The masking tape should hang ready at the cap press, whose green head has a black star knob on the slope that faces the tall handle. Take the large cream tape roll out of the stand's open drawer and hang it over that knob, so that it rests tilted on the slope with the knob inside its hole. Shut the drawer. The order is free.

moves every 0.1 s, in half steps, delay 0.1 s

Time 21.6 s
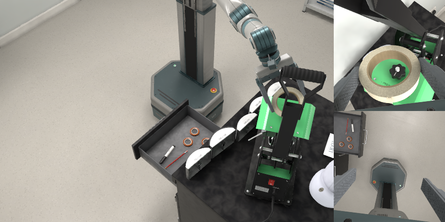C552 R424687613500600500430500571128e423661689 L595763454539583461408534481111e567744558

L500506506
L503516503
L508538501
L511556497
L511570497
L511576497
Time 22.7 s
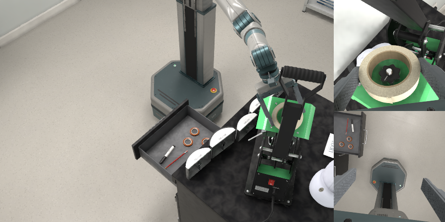C552 R424687613500600500430500571128e423661689 L597784452539583461408534481111e573756560

L500518506
L500510506
hold
hold
hold
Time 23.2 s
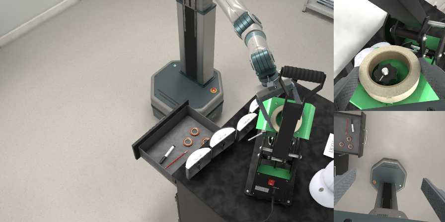C552 R424687613500600500430500571128e423661689 L597787453539583461408534481111e573757561

hold
L501496504500500500517
hold
hold
hold
hold
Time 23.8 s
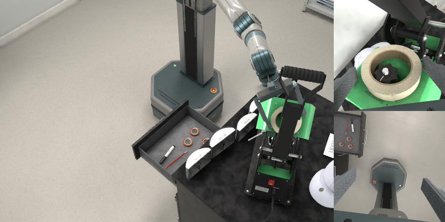C552 R424687613500600500430500571128e423661689 L597787453539583461408534481128e573757561

hold
L497490509
L491480514
L485464520
L475452525499500502500
L458440526497502503500
L440434522495506509500
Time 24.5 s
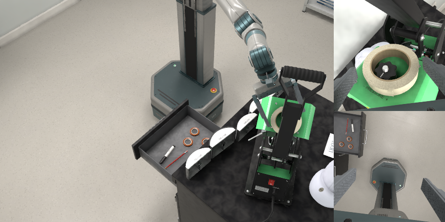C552 R424687613500600500430500571128e423661689 L595782455539583460408534481128e575757561

L415438509489510513500
L394448494485514520500
L374464479481520525500
L363478469480522529500
L361498475479520531500
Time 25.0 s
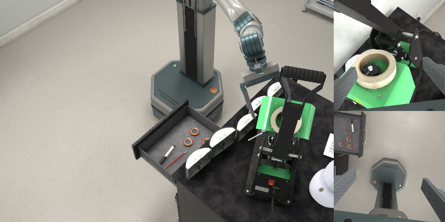C552 R424687614500600500430500571128e423661689 L576772454526583451403522486128e572758560

L363514488480516529493
L375534513483510526500
L385552535487504521495
L398568559492498518500
L406582574495494515495
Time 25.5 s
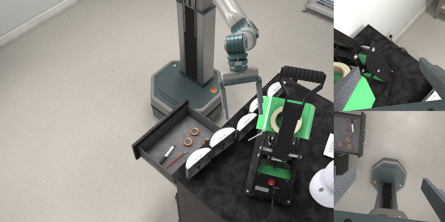C552 R424687613500600500430500571128e423661689 L551777454507579439400503493116e573771563

L411590584497492514500
L413594589500490513495e516580533
L415596590501490511500
L415596590501490511494
L415596590501490511500
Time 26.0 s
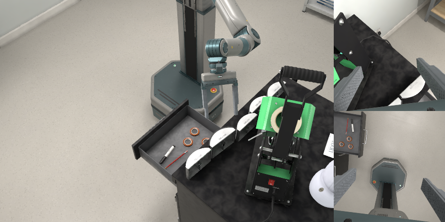C552 R424687613500600500430500571128e423661689 L534795469504578438401494487099e576787569

L415598590500490513495
L415596590500488513500
L415596590500488513494
L415594590501490511500
L415594590501490511495
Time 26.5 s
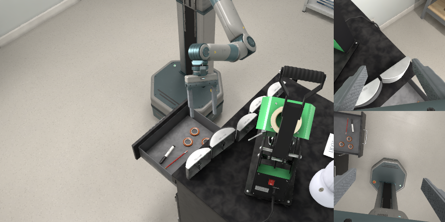C552 R424687613500600500430500571128e423661688 L517814486502578437403486479089e572804577

L415594590501490511500
L413594589498488512495
L413596589498490512500
L413594589498490512494e451576553
L414594587499490510500e448572554
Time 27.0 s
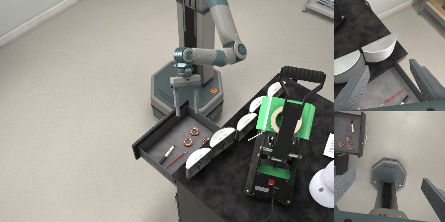C552 R424687613500600500430500571128e423661688 L500833502501578437406479473072e563820586

L414594587499490510495e445570558
L413594589498490512500e444570561
L413594589498488512494e442568565
L413594589498488512500
L413594589498490512495
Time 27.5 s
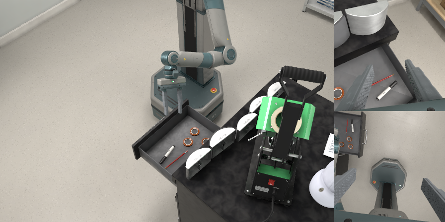C552 R424687613500600500430500571128e423661688 L483852519500577436410472466062e553834598

L413594589498490512500
L415594590498490512495
L414594587498490512500e439546575
L413594589499490510494e439540575
L414594587499490510500e439536575
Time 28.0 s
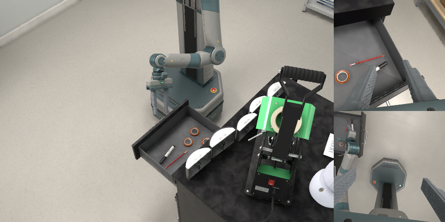C552 R424687614500600500430500571128e424661688 L466871536498576435416464460045e541844614

L416594588501490511496e437534576
L425598585501488509500e434528571
L435602580505486504500
L454610573512484496500
L470616566518484489500
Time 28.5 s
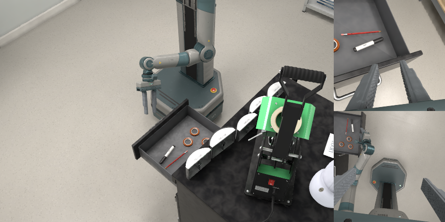C552 R424687614500600500430500571128e424661688 L451891552500577436421461453042e528850627

L489624559523482480500e422500527
L503630554529480476500e416492512
L515630549532480473500e411484500
L521626545532480473500e410478493
L521610539529482476500
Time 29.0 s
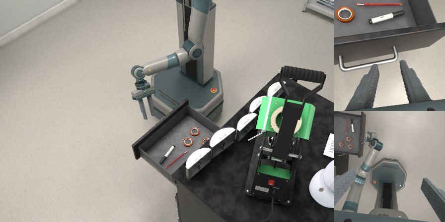C552 R424687614500600500430500571128e424661688 L450916562519585452424481437042e512848631

L518592529523486480500
L514568522517490487500
L510548514511494491500
L506526508
hold
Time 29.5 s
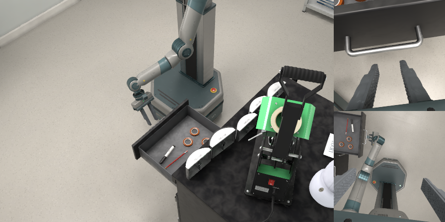C552 R424687614500600500430500571128e424661688 L453933567533588465429499430042e501844629

hold
L501500503
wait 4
L501498498
L501498496
hold
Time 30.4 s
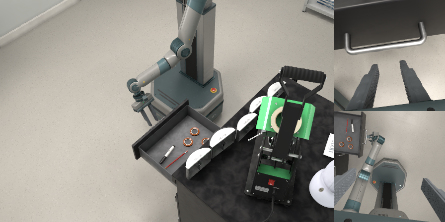C552 R424687614500600500430500571128e424661688 L453934567533588466429500430042e501844628

hold
hold
L504498499
L508496494
L515496488
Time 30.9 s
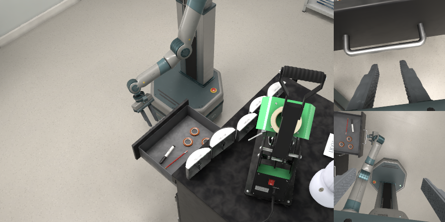C552 R424687614500600500430500571128e424661688 L454934566533588466429500430042e501844628

L521494482
L530496472
L540494461
L553496450
L563494439
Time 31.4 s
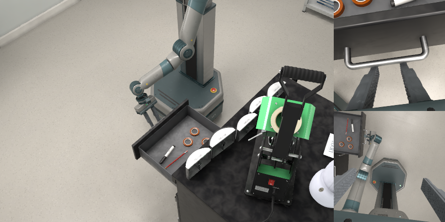C552 R424687614500600500430500571128e424661688 L459933560533588466429500430042e505845625

L576494424
L582494418
L585494415e547490448
L589494411e546486446
L590494412e544484445
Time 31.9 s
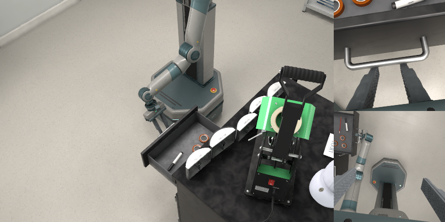C552 R424687613500600500429500571128e424661688 L474934545533588467429500430042e515844618

L591494410e539482446
L591494410e537480447
L591494410e533478446
L590492412
L589492411
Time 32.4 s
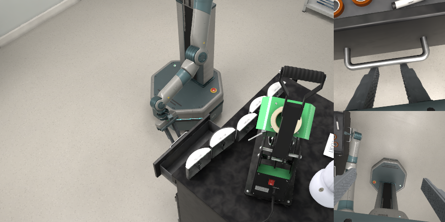C552 R424687613500600500430500571128e424661688 L490934529533589467429500430042e523841608

L588492413
L585492415499500497500
L579492421
L574492430
L562492441
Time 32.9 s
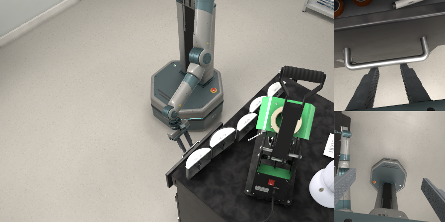C552 R424687613500600500430500571128e423661688 L506934513533588467429500429042e526835599

L553490450
L540492463
L530492472
L521492482
L514492490
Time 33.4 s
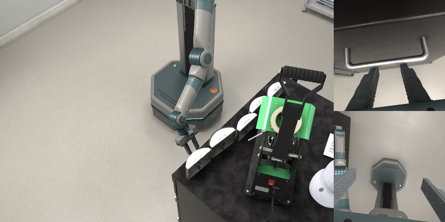C552 R424687613500600500430500571128e423661689 L514934505533588467429500430042e525831593

hold
hold
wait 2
L499486504
L492480510498500499507
L480466523
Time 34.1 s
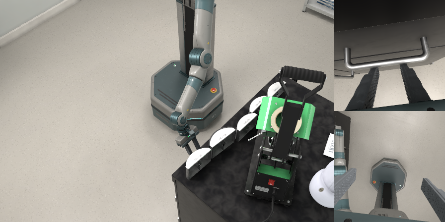C552 R424687613500600500430500571128e423661688 L514933505533588467429500429043e526831593

L465452537500500500536
L453440552
L447434558501502498536e527526532
L447432556
L451438551501500498520
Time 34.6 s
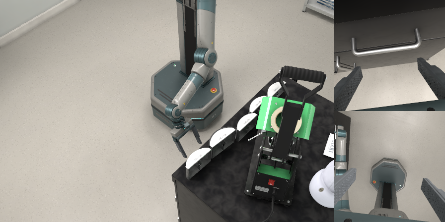C552 R424687614500600500430500571128e423661688 L506923513533588466429500430114e533836600

L461450542
L472462533
L485476520500500500500
hold
hold
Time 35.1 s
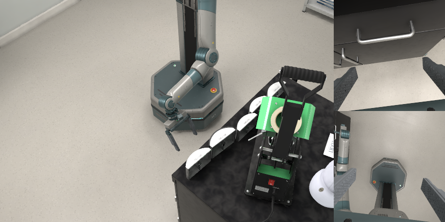C552 R424687614500600500430500571128e423661688 L501916518533588466429500430128e534838603

L499496504
hold
hold
hold
hold
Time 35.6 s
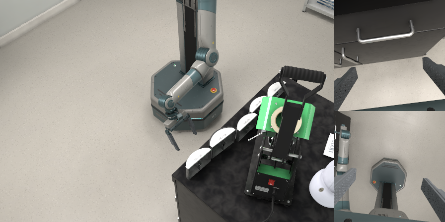C552 R424687613500600500430500571128e423661688 L501916518533588466429500430128e534838603

L499496502
hold
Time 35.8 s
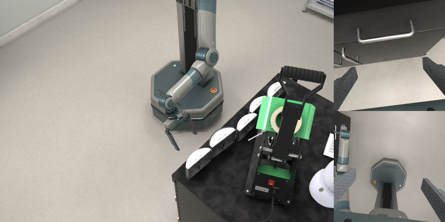C552 R424687613500600500430500571128e423661688 L501916518533588466429500430128e534838603

hold
hold
hold
hold
hold
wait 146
done
